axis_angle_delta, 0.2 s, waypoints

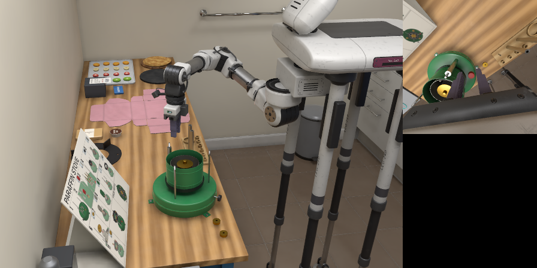R 636 -22 995, 1 0 -100, -47 -88 0, 28. Base. Camera 802 1393 1768, -16 -86 -48, -98 18 1

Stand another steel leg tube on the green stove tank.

position: -2.4 -4.4 -1.7; rotation: -0.03 0.06 1.00 10.3
base: 0.0 0.0 0.0
